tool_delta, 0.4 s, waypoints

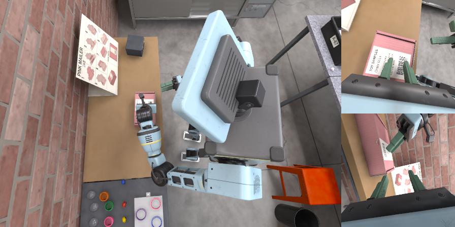R 7 978 459, -95 10 -30, -9 -100 -5, 55. L -87 1004 360, -2 82 58, 100 -1 4, 29. Base. Camera 1092, 5 96 29, 100 -6 0

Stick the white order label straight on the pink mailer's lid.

R456516476505504500500 L492500511500500500500
